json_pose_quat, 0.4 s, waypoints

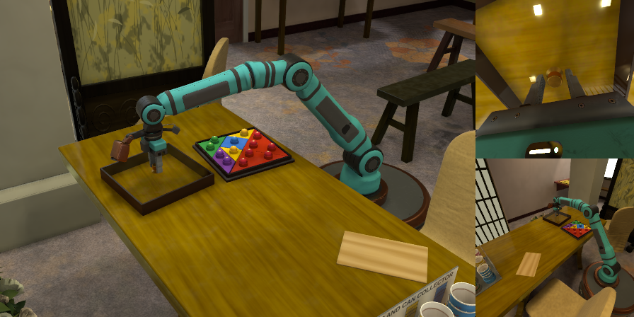R 964 -225 64, 0 1 -100, 5 100 1, 41. Base. Camera 1700 1205 1041, -53 -68 -51, -79 61 0
{"arm": {"position": [0.964, -0.225, 0.064], "rotation": [0.000, 0.023, 1.000, 0.003], "gripper": 0.041}, "base": [0.000, 0.000, 0.000]}

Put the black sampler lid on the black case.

{"arm": {"position": [0.964, -0.224, 0.069], "rotation": [0.002, 0.023, 1.000, 0.000], "gripper": 0.019}}
